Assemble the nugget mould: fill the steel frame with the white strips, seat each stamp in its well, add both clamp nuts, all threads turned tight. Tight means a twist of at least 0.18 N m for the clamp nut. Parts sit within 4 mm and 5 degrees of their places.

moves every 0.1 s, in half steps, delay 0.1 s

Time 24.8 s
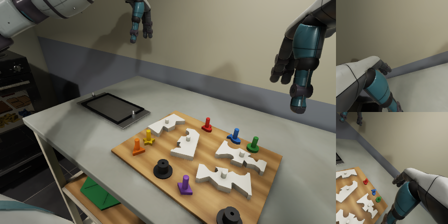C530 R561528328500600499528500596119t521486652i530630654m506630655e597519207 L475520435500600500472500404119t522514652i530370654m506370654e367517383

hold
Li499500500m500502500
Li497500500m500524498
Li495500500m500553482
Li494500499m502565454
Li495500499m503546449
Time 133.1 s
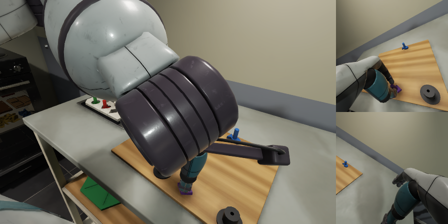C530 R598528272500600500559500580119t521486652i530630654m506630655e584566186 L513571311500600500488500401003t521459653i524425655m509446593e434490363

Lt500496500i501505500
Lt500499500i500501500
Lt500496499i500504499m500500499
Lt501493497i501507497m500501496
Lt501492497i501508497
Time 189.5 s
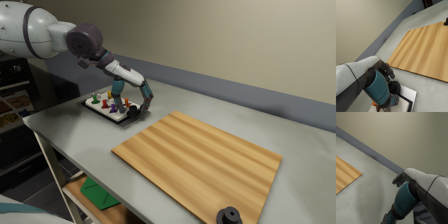C530 R598528272500600500559500581119t521486652i530630654m506630655e585566186 L472573385500600500404500473052t521478653i534406654m509406654e333506372

L502500500500474500500
L504498504500474500500
L507494507502474500500e518482502
L513490509502474500500e522480504
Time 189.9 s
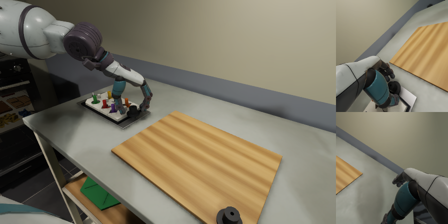C530 R598528272500600500559500580119t521486652i530630654m506630655e585566187 L472573385500600499411500455052t521478653i534406654m509406654e335504372

L523490506502474500500e533478507
L536496502500474500500e547482513
L542502502500480502500e555488516
L543500510e551490513
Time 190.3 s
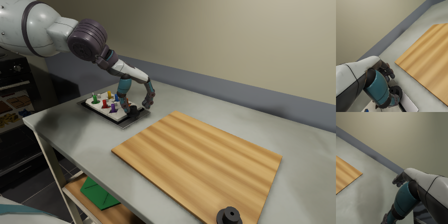C530 R598528272500600500559500580119t521486652i530630654m506630655e585566187 L477571386500600499420500440055t521481653i534406654m509406654e343500375

L536500522t501494500
L525500535t499491499
L506500539t497491499
L488500539t494493499
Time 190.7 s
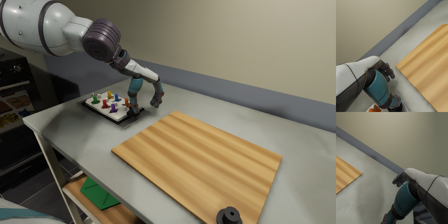C530 R598528272500600500559500580119t521486652i530630654m506630655e585566187 L484571390500600499422499437052t527478653i534406654m509406654e349500376

L471500529t493498500
L460502514t493502500
L460502494t495505500e459500488
L466502478t498507501e463498488
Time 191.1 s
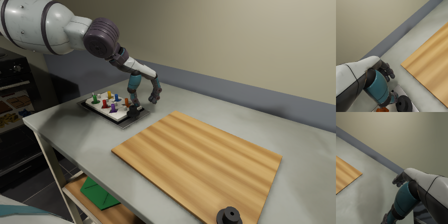C530 R598528272500600500559500581119t521486652i530630654m506630655e585566187 L479571395500600500422500438044t519470652i534406654m509406654e343501375

L477502466t500509501e475498491
L492502459t503509501e492494495
L510500463500500500500t505508501
L527500473t507504501
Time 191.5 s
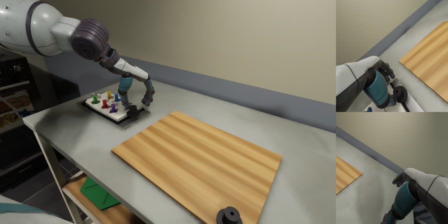C530 R598528272500600500559500581119t521486652i530630654m506630655e585566187 L475571389500600500422500438053t515480653i534406654m509406654e340500374

L535500488t507500501
L538500506t505497500
L532500521t503494500
L523500532t501493500
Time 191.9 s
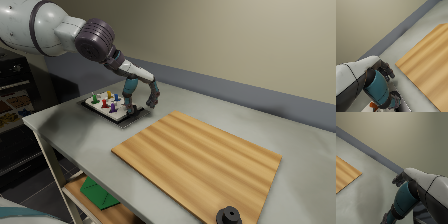C530 R598528272500600500559500580119t521486652i530630654m506630655e585566187 L482571387500600500422500438059t525486654i534406654m509406654e347500376

L506500537t498491500e504502502
L490500537t495492499e488498497
L473500529t492495499
L460504516t491500500
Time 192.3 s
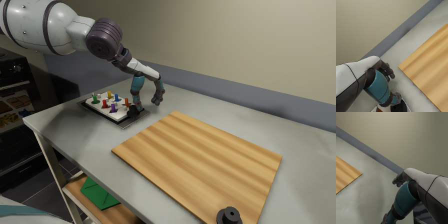C530 R598528272500600500559500580119t521486652i530630654m506630655e585566186 L483571394500600500422500437047t528473653i534406654m509406654e347500376

L458502498t491505500
L462502478t494509501
L475502465t498512501
L492502459t502511501
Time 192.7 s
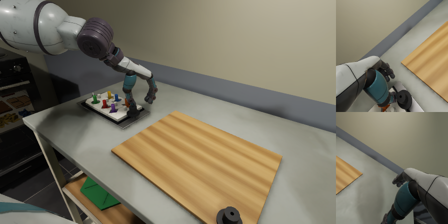C530 R598528272500600500559500581119t521486652i530630654m506630655e585566187 L475571393500600500422500438046t515472652i534406654m509406654e340501374

L510500465t505508501e512492501
L525500472t507504501e528486505
L535500488t506500501
L538502504t505497500
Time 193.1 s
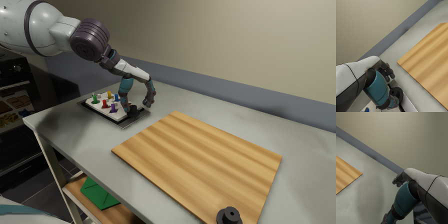C530 R598528272500600500559500580119t521486652i530630654m506630655e585566187 L478571387500600500422500438059t519485653i534406654m509406654e344500375

L532500521t503494500
L521500532t501492499
L506500539t498490499
L490500539t495491499
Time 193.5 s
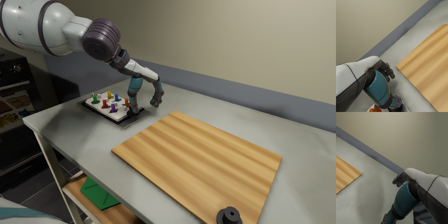C530 R598528272500600500559500580119t521486652i530630654m506630655e585566187 L484571390500600499422500437056t528482653i534406654m509406654e349500376

L473502529t492495500e475502493
L460502514t491500500e463498488
L458502496t492504500
L462502478t495508501
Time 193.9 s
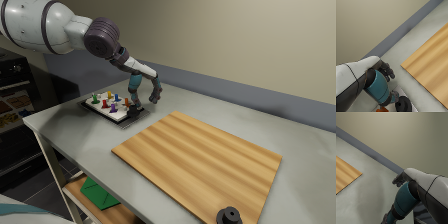C530 R598528272500600500559500581119t521486652i530630654m506630655e585566187 L479570395500600500422500437042t521468652i534406654m509406654e343500375

L471502465t499512501
L481502452t502512501
L490500457t505510501
L496500476t505504501
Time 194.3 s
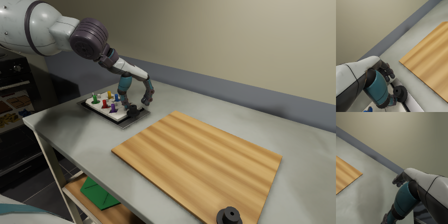C530 R598528272500600500559500581119t521486652i530630654m506630655e585566187 L474571388500600500422500438053t517480653i534406654m509406654e338501373

Lt503499500
Lt502496500
hold
L510500499e512492503
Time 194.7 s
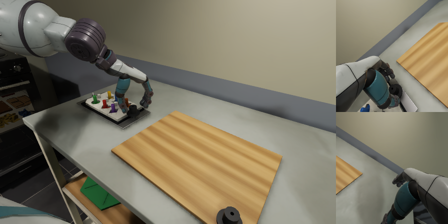C530 R598528272500600500559500580119t521486652i530630654m506630655e585566187 L474571387500600500422500438053t521480653i534406654m509406654e338501373

L532502497e533492511
L546502501e549494515
L545504511e541500514
L534502524t500496500e531500509
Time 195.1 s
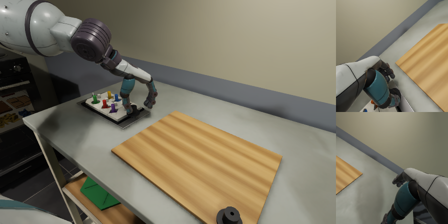C530 R598528272500600500559500580119t521486652i530630654m506630655e584566186 L480571386500600500422500438056t522483653i534406654m509406654e346500375

L522498536t499494499
L504500539t497493499
L488498539t494494499
L471500529t492498500
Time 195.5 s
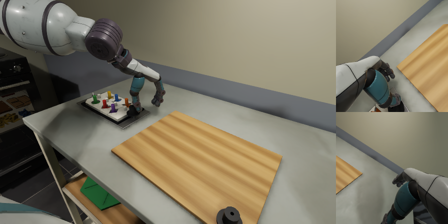C530 R598528272500600500559500580119t521486652i530630654m506630655e584566186 L484571393500600500422499437047t526473653i534406654m509406654e348500376

L460502514t492502500
L458502496t493506500
L462502478t496510501e463496486
L475502467t500512502
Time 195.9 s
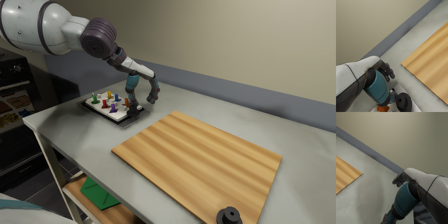C530 R598528272500600500559500581119t521486652i530630654m506630655e584566186 L477571394500600500422500438043t516470651i534406654m509406654e341501374

L492500461t504511502
L510498465t506508501
L525498474t508504501
L533500487t507499500
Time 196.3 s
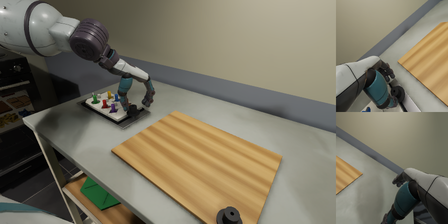C530 R598528272500600500559500581119t521486652i530630654m506630655e584566186 L476571387500600500422500438057t518484653i534406654m509406654e342500374

L538500504t504497500
L534500522t502495500e535496510
L529500535t500494500e529494507
L512500541t498493499
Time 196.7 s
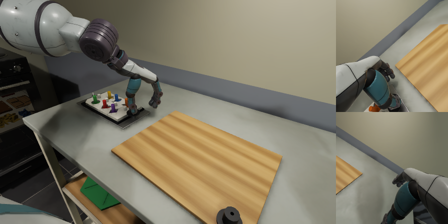C530 R598528272500600500559500580119t521486652i530630654m506630655e584566186 L484571389500600500422500438056t525483654i534406654m509406654e349499376

L488502541t496495499
L467500533t495497499
L452500515
L452500493t497502500
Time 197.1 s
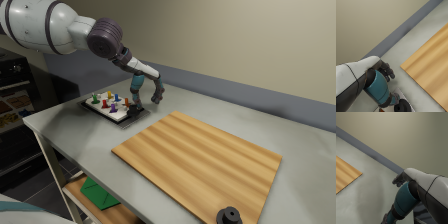C530 R598528272500600500559500581119t521486652i530630654m506630655e584566186 L481571396500600500422500438047t522473652i534406654m509406654e345501375

L459500472t498504501e457500486
L472500457t500505501e473490487
L487500450t501505501
L498500458t503503500
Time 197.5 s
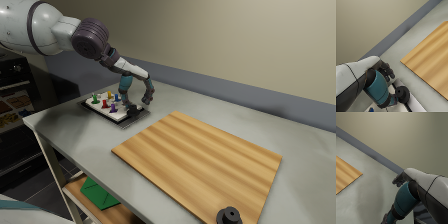C530 R598528272500600500559500581119t521486652i530630654m506630655e584566186 L473571390500600500422500438051t518478653i534406654m509406654e338500373

L500500478t502501500
Lt501499500
Lt501499500
hold
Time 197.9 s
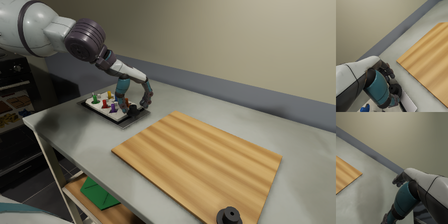C530 R598528272500600500559500580119t521486652i530630654m506630655e584566186 L473571386500600500422500438052t521479653i534406654m509406654e338500373

Lt501497500i499503500m500503500
L498498498t500495500i499504500m500504500
L496498496t500495500i500504500m500504500
L494498495t500496500i500504500m500504500
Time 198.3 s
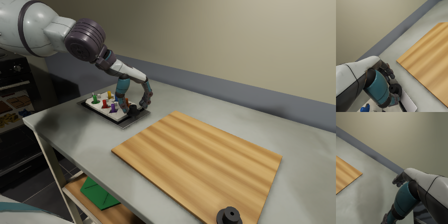C530 R598528272500600500559500580119t521486652i530630654m506630655e584566186 L473571386500600500422500438046t521475653i533409654m509409654e338500373

L494500495t500496500i500504500m500504500
L494498497t500496500i500504500m500504500
L494498497i500501500m500501500
L494498497t501488497i499505499m500505498
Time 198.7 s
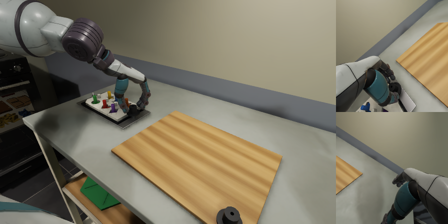C530 R598528272500600500559500581119t521486652i530630654m506630655e584566186 L472570385500600500422500438036t522471653i534414654m509414654e337500372

L496500498500516500500t500499500i500501500m500501500
L498500500500544500500t500494499i500503500m500503500
L498500502500562500500t499505501i501499501m500499501e480518496
L500500502498568500500m500499501
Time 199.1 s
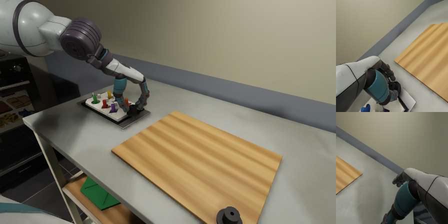C530 R598528272500600500559500580119t521486652i530630654m506630655e584566186 L471570385500600500411500454028t522465652i533416654m509416654e333503372

L502500502498568500500
L502500502498570500500e504574517
L500500502498572500500
L500504502498576500500
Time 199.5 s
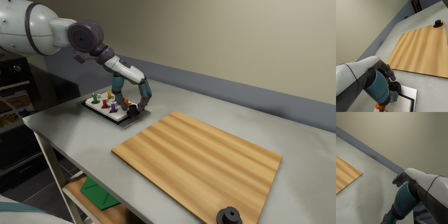C530 R598528272500600500559500580119t521486652i530630654m506630655e584566186 L472570385499600501400499501033t521469653i534415655m509415655e334514374

L502500502498578500500
L502502500498578500500e558542524
L502500500498578502500
L502500500498578502500e576524524
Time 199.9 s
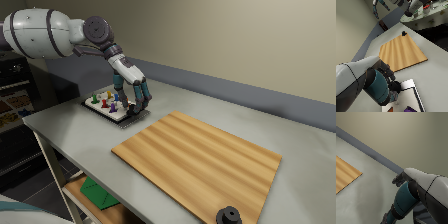C530 R598528272500600500559500580119t521486652i530630654m506630655e584566186 L471570385501600501415500553033t521469653i534415655m509415655e344523379

L502502500498576502500
L504500500500576502500e581508518
L502500500500572504500
L502498498500548504500
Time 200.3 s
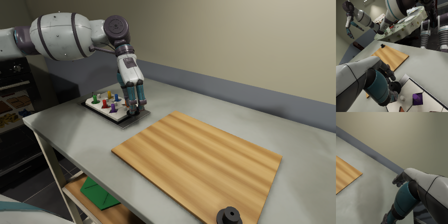C530 R598528272500600500559500580119t521486652i530630654m506630655e584566186 L472570386502600500455500589033t521469653i534415655m509415655e359526382

L502502498
L500500500500504502500
hold
hold
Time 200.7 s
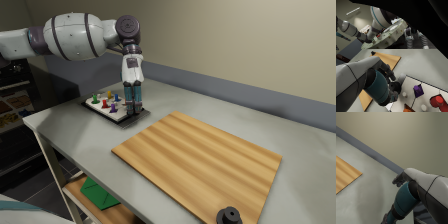C530 R598528272500600500559500581119t521486652i530630654m506630655e584566186 L472570385501600500468500595033t521469653i534415655m509415655e362527383

Lt500499500i500502500m500502500
Lt500496500i500505500m500505500
Li500505500m500505500
Lt500496500i500505500m500505500
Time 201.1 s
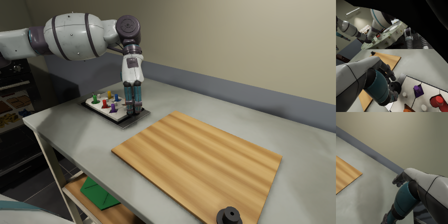C530 R598528272500600500559500580119t521486652i530630654m506630655e584566186 L472570385500600500468500595028t521467653i534419655m509418655e362527383

Lt500497500i500505500m500505500
Lt500497500i500505500m500505500
L500502500t500497501i500501500m500502500
Lt500497499i499503499m500502499
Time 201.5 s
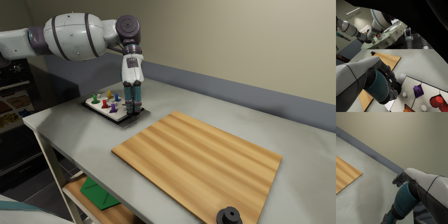C530 R598528272500600500559500580119t521486652i530630654m506630655e584566186 L472570385500600500468500595020t521464654i534423655m509423655e362527383

Lt501488497i498507498m499506497
Lt502480493i498511496m499510495
Lt502480493i498511496
Lt503479493i498512496m500511496
hold
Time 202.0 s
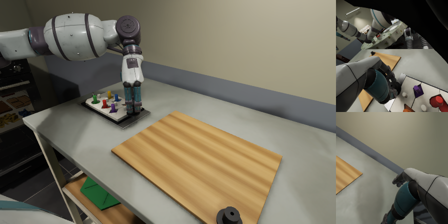C530 R598528272500600500559500580119t521486652i530630654m506630655e584566186 L472570385500600500468500595017t521462652i534424654m509424654e362527383

Lt502480494
Lm499510496
hold
hold
L500502500
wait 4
L500498500
L500494500500496500500
L498494500500474500500e470488495
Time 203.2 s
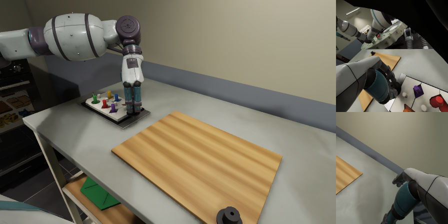C530 R598528272500600500559500580119t521486652i530630654m506630655e584566186 L472570385500600500467500595017t521462653i534424654m509425654e362527383

L498496500502450500500
L498494500502438500500
L498496500500436498500e435490485
L498496500500436498500
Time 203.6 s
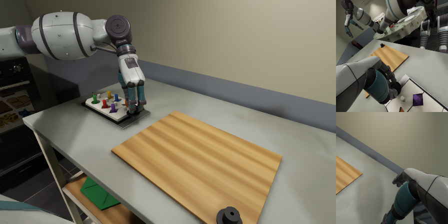C530 R598528272500600500559500580119t521486652i530630654m506630655e584566186 L472570385499600500434499575017t521462653i534424654m509425654e351525381

L498496500500434498500e436478481
L498496500500434498500
L498496500500440498500
L498496498500462498500e467478487
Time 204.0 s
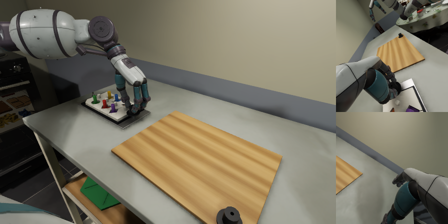C530 R598528272500600500559500581119t521486652i530630654m506630655e584566186 L472570385499600499406499535017t521462653i534424654m509425654e340520377

L498496498500484498500
L498496500
hold
hold
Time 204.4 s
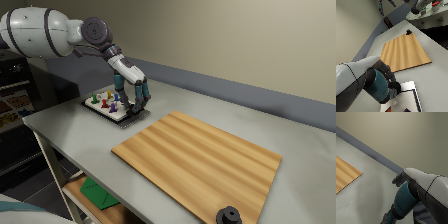C530 R598528272500600500559500580119t521486652i530630654m506630655e584566186 L472570385500600499405500532017t521462653i534424654m509425654e338519376

hold
L500496500502496500500
L500496500502470500500
L498496500500444500500
L498494500500432500500e470448481
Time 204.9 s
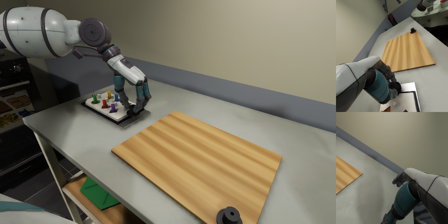C530 R598528272500600500559500581119t521486652i530630654m506630655e584566186 L472570385500600500401500513017t521462653i534424654m509425654e335516375

L498496498502430498500
L498496498502430498500
L498496498502430500500e501456492
L500496498500428500500
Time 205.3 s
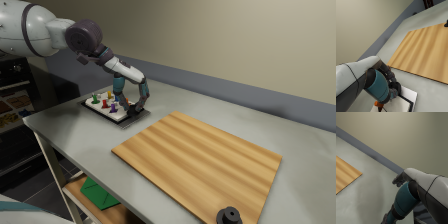C530 R598528272500600500559500580119t521486652i530630654m506630655e584566186 L472570385500600499406500465017t521462653i534424655m509425654e333506372

L500496498502426500500e526464503
L500496498502426500500
L500496498502426500500e553466509
L500496498502426500500
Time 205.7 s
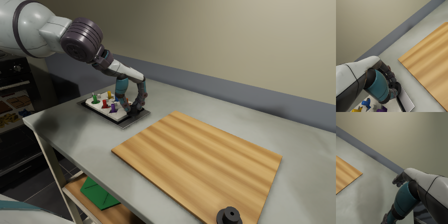C530 R598528272500600500559500581119t521486652i530630654m506630655e584566186 L472570385501600499437500423017t521462653i534424655m509425654e339500373

L500496498502428502500
L500496498502450502500e557478510
L500496498502478502500
hold
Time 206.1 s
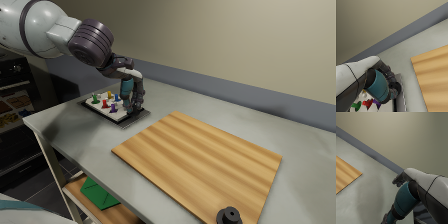C530 R598528272500600500559500581119t521486652i530630654m506630655e584566186 L472570385501600500467500405017t521462653i534424655m509425654e349496375

hold
Lt501483495i499510497m500508497
Lt500493498i499504499m500503499
Lt500501500i499500500m499500500
Li499499500m500499500
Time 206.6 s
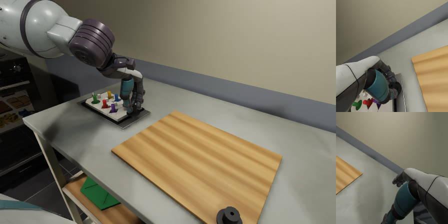C530 R598528272500600500559500581119t521486652i530630654m506630655e584566186 L472570385500600500467500405019t521463653i534423655m509424655e349496375

hold
Lt500501500i500500499m500499500
Lt500502500i500499499m500498499
Lt500507500i500494499m500493499
Li500492500m500492499
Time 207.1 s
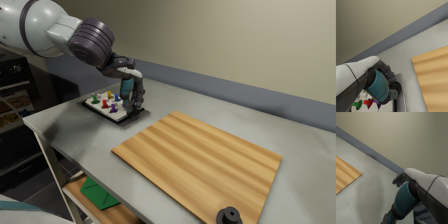C530 R598528272500600500559500581119t521486652i530630654m506630655e584566186 L472570385500600500467500406023t521465653i534420654m509421654e349496375

Lt500503500i500494500m500495500
Li500499500
Li500501500
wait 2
L500500502
